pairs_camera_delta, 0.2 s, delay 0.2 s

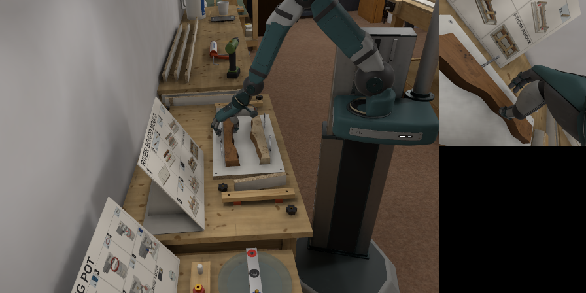R 29 -61 1378, 10 66 74, -99 9 5, 47, tips 15 16 124, 24 79 125, 7 77 125. Base. Camera 732, -7 -84 -54

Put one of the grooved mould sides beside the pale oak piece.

position x=-4 y=-6 z=-2 rotation rx=-0.3 ry=+0.6 rz=+0.6 grip=-1 thumb thumb_x=+0 thumb_y=+2 thumb_z=+0 index index_x=+0 index_y=-2 index_z=+0 middle middle_x=+0 middle_y=-1 middle_z=+0 | base forward=+0 left=+0 turn_left=+0.0
